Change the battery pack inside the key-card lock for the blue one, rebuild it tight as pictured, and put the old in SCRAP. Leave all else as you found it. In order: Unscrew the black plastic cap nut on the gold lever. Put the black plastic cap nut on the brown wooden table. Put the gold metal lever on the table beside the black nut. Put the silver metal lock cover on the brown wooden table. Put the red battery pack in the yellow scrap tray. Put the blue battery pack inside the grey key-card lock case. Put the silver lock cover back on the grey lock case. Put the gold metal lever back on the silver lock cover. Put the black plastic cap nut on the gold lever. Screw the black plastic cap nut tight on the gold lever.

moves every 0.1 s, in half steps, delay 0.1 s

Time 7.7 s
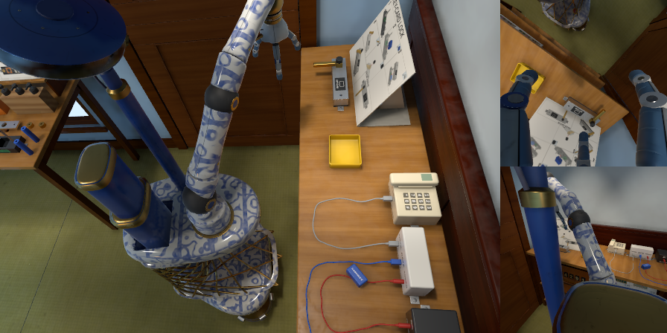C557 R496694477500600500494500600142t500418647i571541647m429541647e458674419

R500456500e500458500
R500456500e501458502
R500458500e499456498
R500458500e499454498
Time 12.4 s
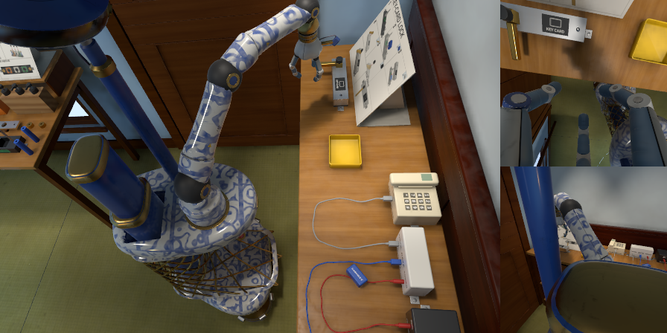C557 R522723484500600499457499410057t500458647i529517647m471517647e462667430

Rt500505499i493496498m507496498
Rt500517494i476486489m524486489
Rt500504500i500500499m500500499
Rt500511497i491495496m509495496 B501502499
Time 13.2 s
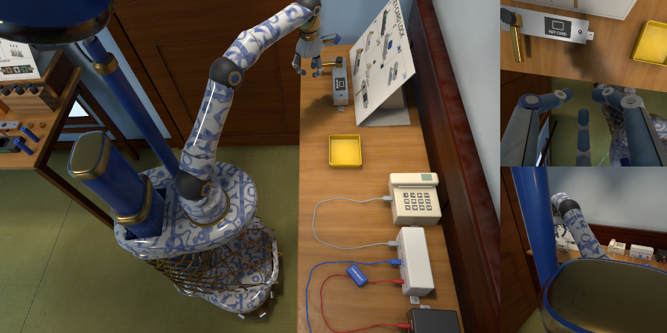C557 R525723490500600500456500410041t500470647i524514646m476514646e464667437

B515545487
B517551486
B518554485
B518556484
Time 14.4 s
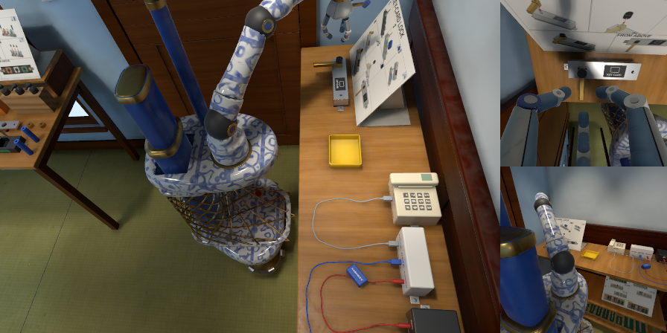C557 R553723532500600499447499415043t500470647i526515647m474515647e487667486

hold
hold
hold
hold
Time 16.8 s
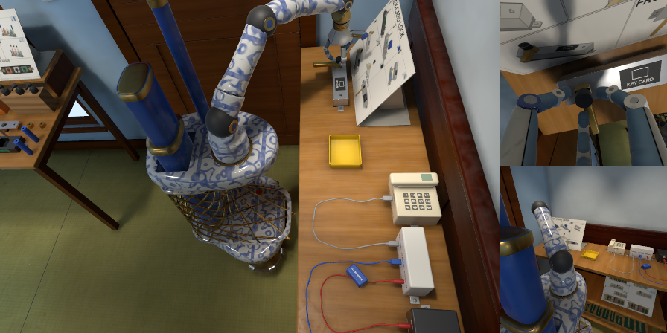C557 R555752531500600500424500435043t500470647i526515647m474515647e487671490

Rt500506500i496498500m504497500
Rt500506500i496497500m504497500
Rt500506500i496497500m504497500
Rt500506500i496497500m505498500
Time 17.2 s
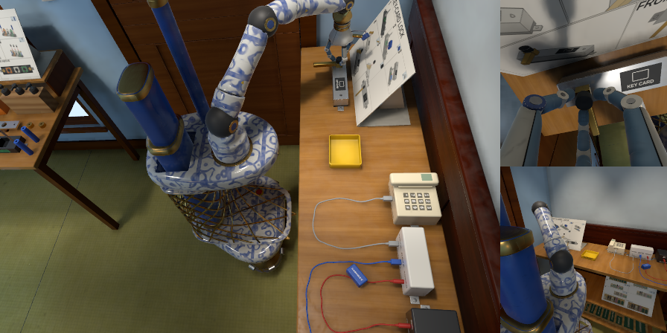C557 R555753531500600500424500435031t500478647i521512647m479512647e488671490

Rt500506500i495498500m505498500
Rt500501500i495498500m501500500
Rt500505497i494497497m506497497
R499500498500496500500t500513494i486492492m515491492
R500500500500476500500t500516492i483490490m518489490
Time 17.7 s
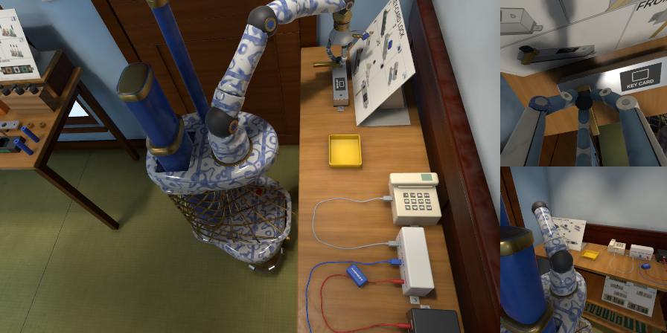C557 R555753531500600500424500435024t500481647i517510647m482510647e488671490

R500498500500450500500
R499496498500418500500t500514493
R497496499499394498500t500515493i484489491m519490490
R499496498499382498500t500517492i482488489m521489488
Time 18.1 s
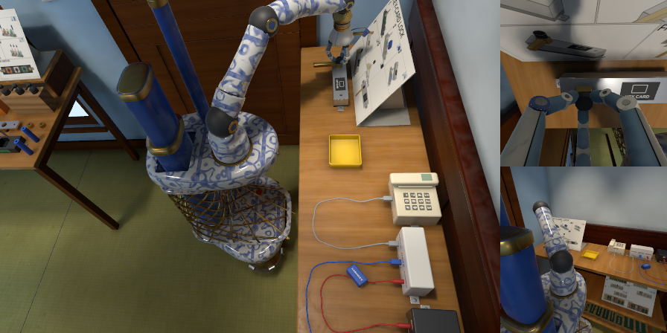C557 R555753531500600500470500405022t500482647i516510646m482509646e490670488

R499496498500380500500t500519490i480487487m523488486
R499496498500380500500i478487486m524487485
R501496497500380500500
R501496497498380501500
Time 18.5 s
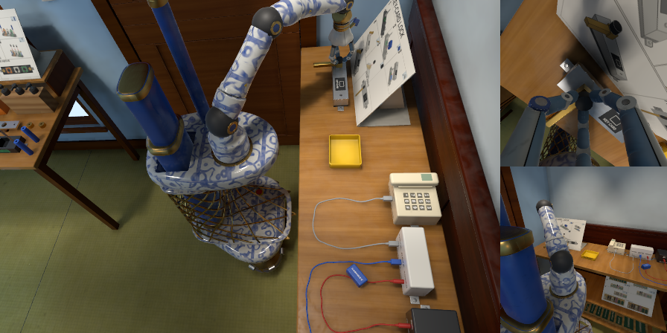C557 R555753531500600500545500411021t500483646i516509646m483509646e492669484

R502496499498380501500
R502496499500380500500
R502496499500380500500
R502496499500380500500
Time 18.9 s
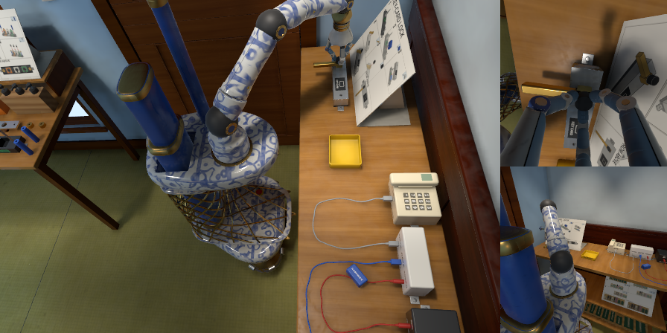C557 R555753531500600500599500489021t500482647i516509646m482509646e496669480

R502496499500380500500
R503496498500380500500i480486487
R504496499500380500500
R503496501500380500500
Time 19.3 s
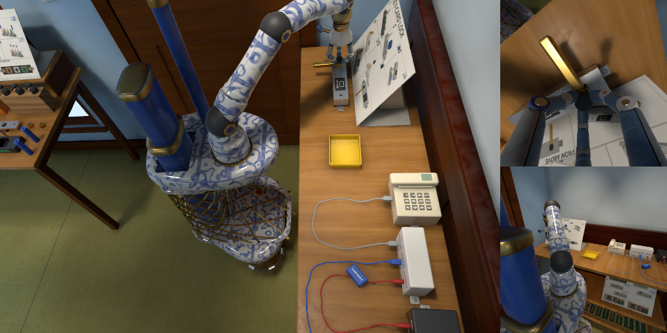C557 R555753531500600500572500570021t500482647i517508646m483509646e499669476

R503496501500380500500
R503496501499380498500
R503494501502382499500
R501494502500382500500
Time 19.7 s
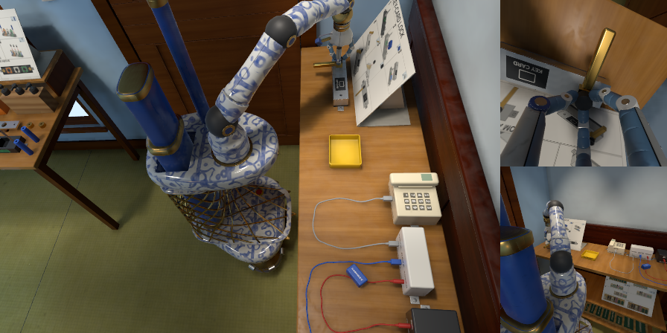C557 R555753531500600499503501600021t500482647i517508646m484509646e503670472

R501496502500380500500i478488486m522487486
R501496502500380500500
R501494502502380499500
R501494502502380499500
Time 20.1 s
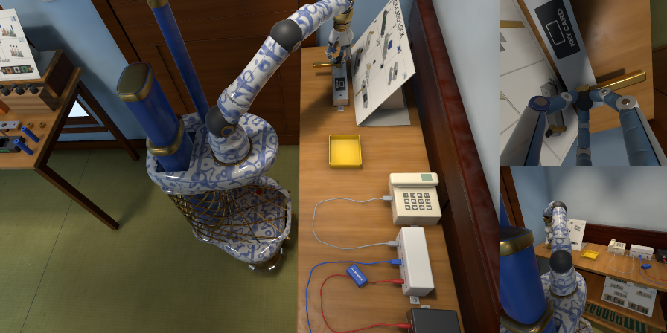C557 R555753531500600500425500567021t500482647i517508646m484510646e506672469

R500494500500380500500
R500494500500380500500
R498496501502380499500
R498496501502380499500
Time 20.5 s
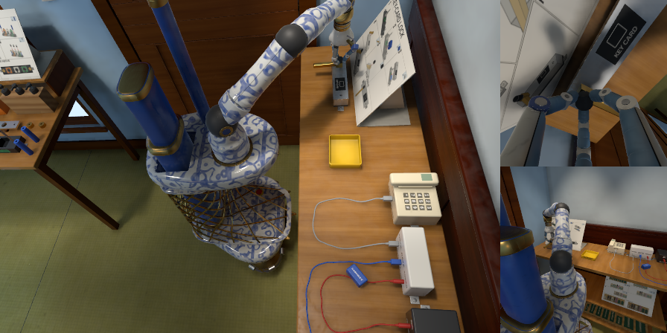C557 R555753531500600500403500474021t500483646i517509646m483510646e510675465

R500494500500384500500
R500496500500408500500
R497496499500436500500e523524480
R497496499500460500500e533538473
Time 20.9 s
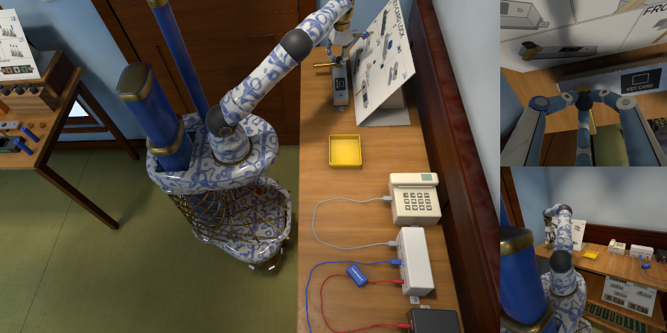C557 R555753531500600500441500419021t500482646i517509646m483509646e513678462

R500496500
hold
R500494500500500500500m523486485
hold
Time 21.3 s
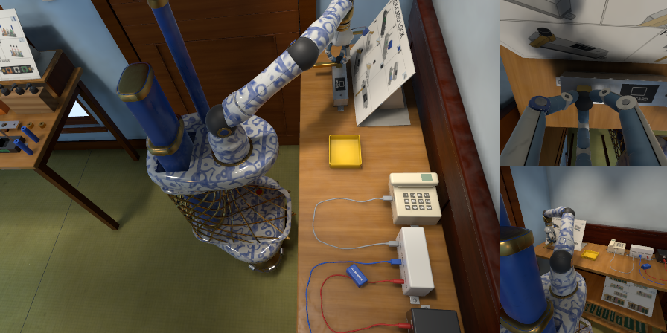C557 R555753531500600500448500415021t500483646i516509646m483509646e516682460

hold
Rt500510496i489493494m512492494
Rt500501500i499500500m501500500
Rt500499500i501500500m499500500
R499496498500504500500t500499500i501501500m499501500
R499498498500524500500t500498499i501501499m499500499
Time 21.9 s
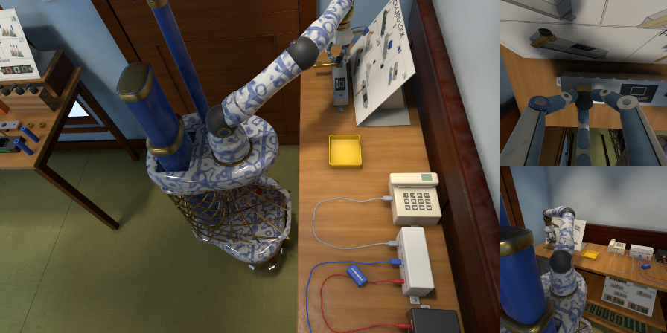C557 R555752531500600500445500416026t500480647i519510647m481511647e516681460

R500500500500550500500t500498499i502501499m499501499
R500500500500582500500t500494499i504502500m496502499
R498500501500608500500t500495500e492488506
R497500499500618500500i502501500m498501500
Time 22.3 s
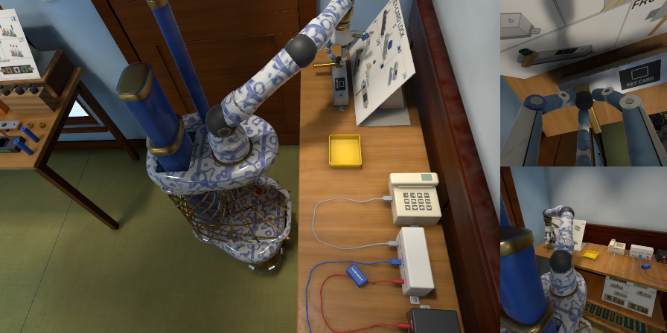C557 R555752531500600500410500456034t500475646i521512646m478512646e514679462

R501500497500620500500i501501500
R500500500501620502500
R500498500503620501500
R500498500500620500500
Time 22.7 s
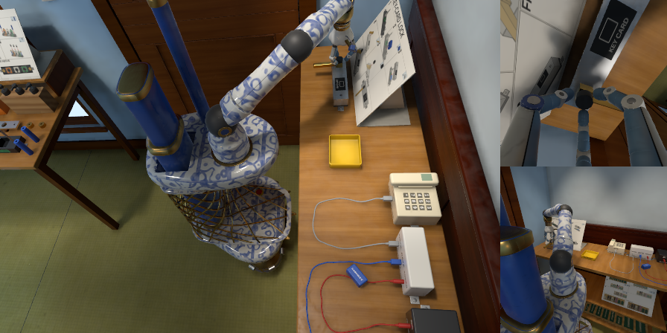C557 R555752531500600500414500551035t500474646i522513646m477513646e511676464

R500498500500620500500
R500500500500620500500
R499500498500620500500
R498498501501620502500
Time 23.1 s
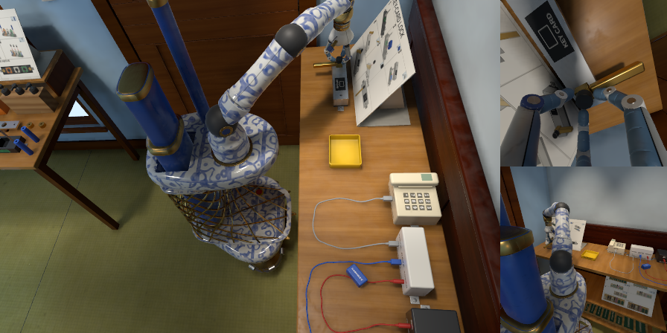C557 R555752531500600500485500599035t500474646i522513646m477513646e507673468

R500498500501620502500
R502498499500622500500
R500500500500620500500
R500500500500620500500e486494512
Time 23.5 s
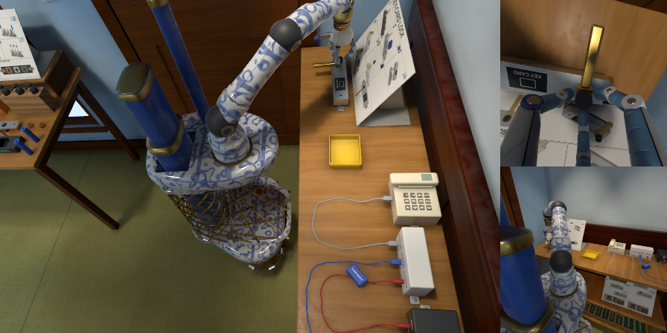C557 R555752531500600500558500581035t500474646i522513646m477513646e504671471

R499500498500620500500
R500500500502620499500
R498498501502620499500
R500498500500620500500
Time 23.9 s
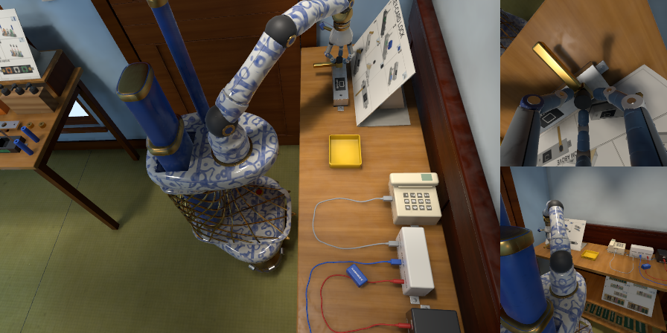C557 R555752531500600500600500495035t500474646i522513646m477513646e500669474

R500498500501620502500
R500500500502620499500
R499500498502620499500
R499500498500620500500
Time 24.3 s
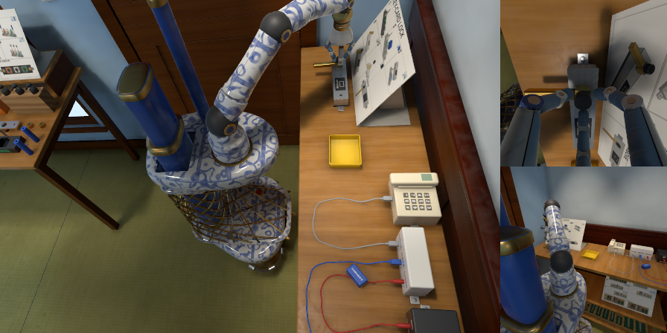C557 R555752531500600500568500427035t500474646i522513646m477513646e497669478

R500500500500620500500
R500500500500620500500
R500498500500620500500
R500498500500620500500
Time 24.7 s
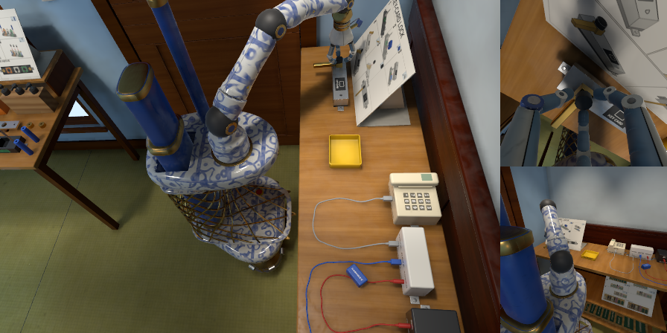C557 R555752531500600500476500403035t500474646i522513646m477513646e494669482

R500500500500616500500
R500500500502594499500
R499500498500568500500e483504521
R499500498500540500500e481508522
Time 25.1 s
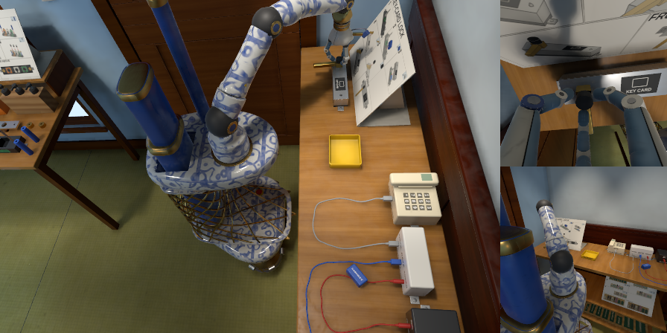C557 R555752531500600500426500433035t500474646i522513646m477513646e490670486

hold
hold
R500498500
Rt500501500i499500500m501500500
R500500500t500505500i496498500m504498500
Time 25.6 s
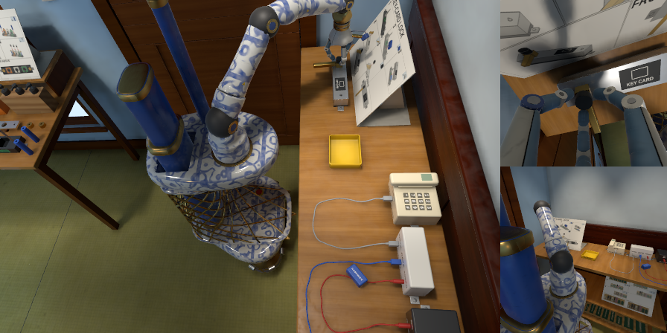C557 R555752531500600500422500438035t500475646i522513646m478513646e489670488

R500502500
Rt500505500m504498500
Rt500505500i496498500m504498500
Rt500505500m504498500
R500500500500498500500t500502499i498499499m502499499
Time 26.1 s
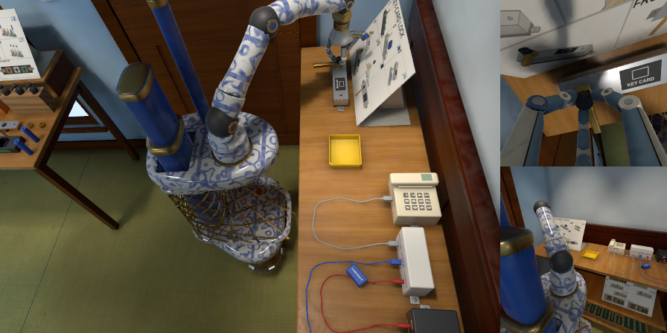C557 R555753531500600500422500438025t500481647i518511647m482511647e489670488

R500500500500480500500t500509495i489494494m511494494
R500500500500456500500t500515491i480488488m520489488
R500498500500424500500t500519490i477486485m523487485
R499498498500398500500t500517491i478486486m523488486
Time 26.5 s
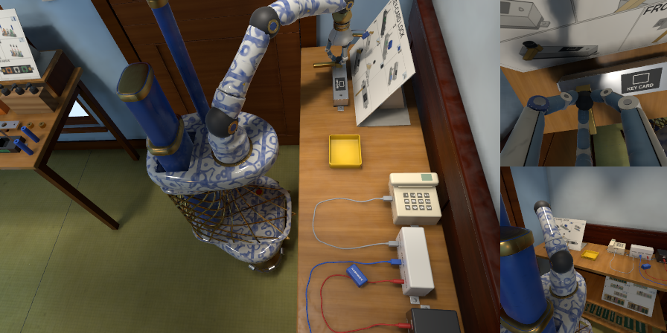C557 R555753531500600500445500416022t500483645i517511646m483509646e490670487

R501496497499384498500
R502496499499382498500i479486487m523490487
R502496499500380500500
R502496499500380500500
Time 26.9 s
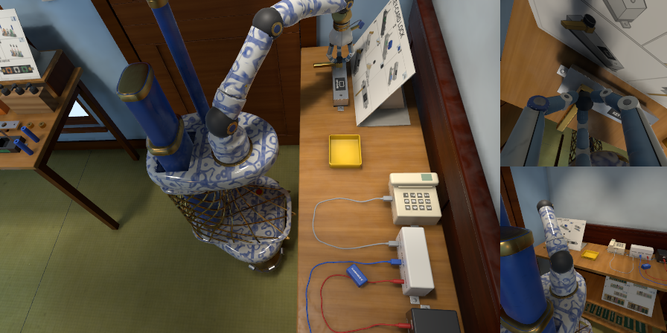C557 R555753531500600500527500404022t500483645i516510645m482508645e493669483

R502496499500380500500
R502496499500382500500
R502496499500382500500m524491486
R503496501500380500500
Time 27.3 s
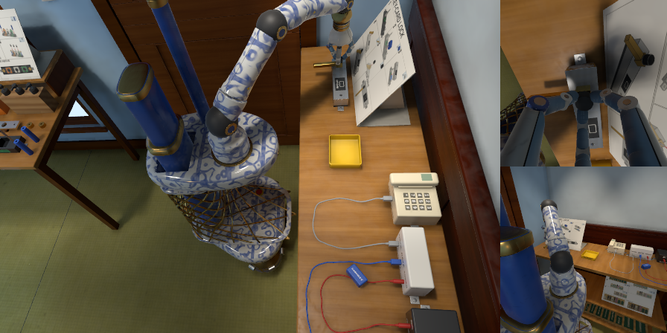C557 R555753531500600500591500459022t500482646i516510645m482508645e496669479

R503496501500380500500
R503496501500380500500
R503496501500380500500
R503496501500380500500
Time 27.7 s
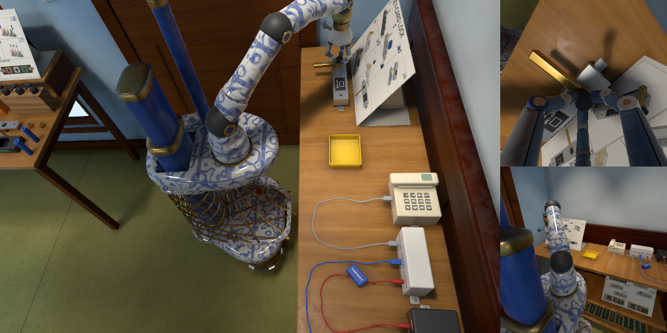C557 R555753531500600500590500545022t500482646i516510645m483508645e500670475

R504496502500382500500
R504496502500382500500m524492487
R501496502500380500500
R501496502502380499500
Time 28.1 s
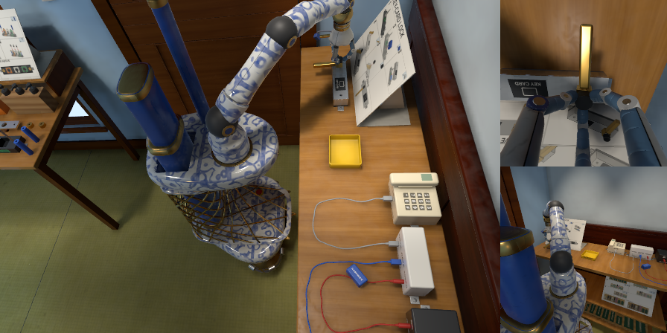C557 R555753531500600499523501597022t500482646i517509645m484509645e503671472

R501496502502380499500
R499496503500380500500
R499496503500380500500
R499498503500382500500
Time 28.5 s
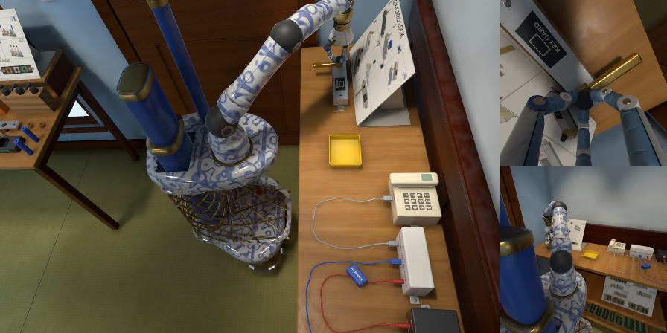C557 R555753531500600500440500580022t500482646i518509646m484509645e506673468

R498496501500382500500
R498496501500380500500
R500498500500380500500
R500496500500380500500
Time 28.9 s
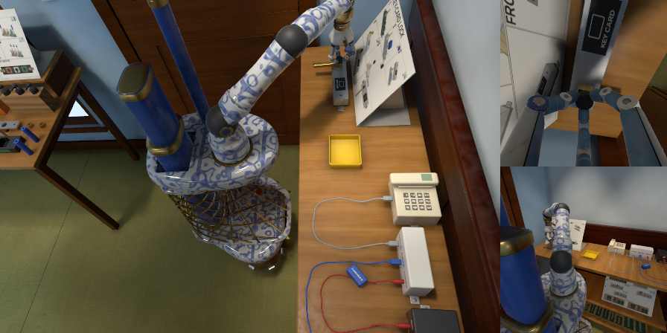C557 R555753531500600500401500516022t500482646i518509646m484509645e510675466

R500496500502380499500
R500496500502382499500i477488486m522490487
R499496498500400500500
R499498498500426500500
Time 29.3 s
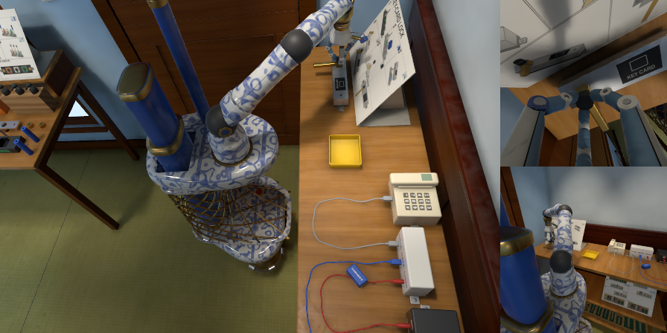C557 R555753531500600500429500430022t500483645i518509646m484510646e513678463

R500496500500458500500
R502496499500484500500
hold
hold
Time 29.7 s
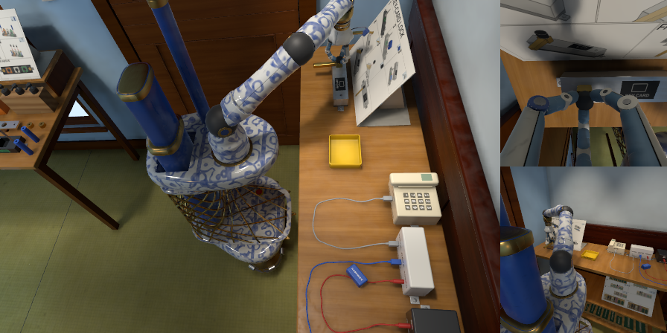C557 R555752531500600500443500418022t500483645i517510646m483510646e513679463

Rt500510496i486492493m515493493
Rt500502499i497499499m503499499
Rt500499500i501500500m499500500
R499498498500504500500t500499500i501501500m499501500
R499500498500524500500t500498499i502501499m499501499
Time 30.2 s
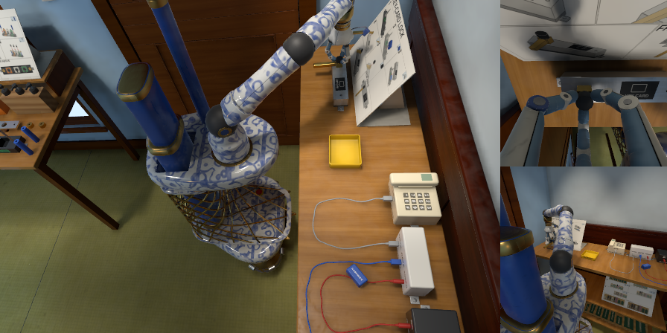C557 R555752531500600500441500419026t500480646i519511646m481511647e513678463

R500500500500550500500t500498499i502501499m499501499e498496501
R500500500500582500500t500498499i502501500
R500500500500606500500t500497500m499501500
R498498501500616500500t500497501
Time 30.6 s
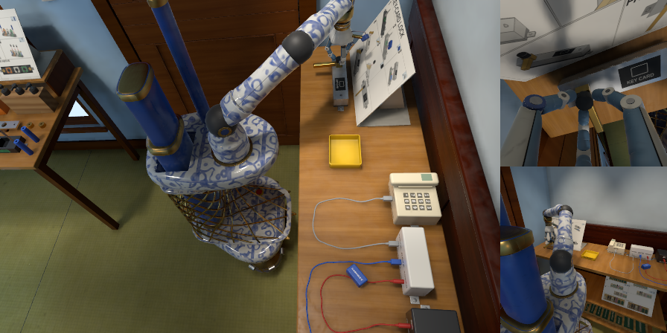C557 R555752531500600500408500460030t500478645i520512646m480512646e512677464

R500498500500618500500m499501501
R501500497500618500500t500498501i501501501
R500500500500618500500m499500501
R500498500500618500500m499500500
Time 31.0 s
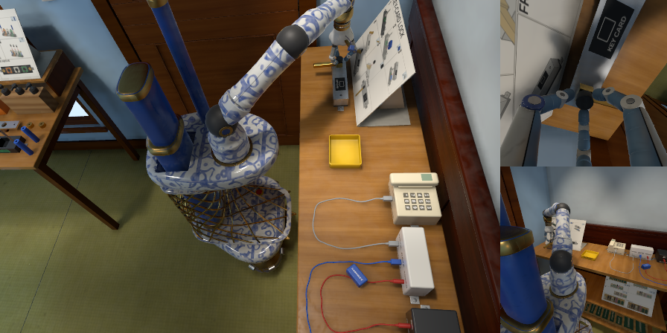C557 R555752531500600500416500554034t500475646i521513647m479512647e508674467

R498498501500618500500
R500500500500618500500
R500500500500618500500
R500500500502618499500
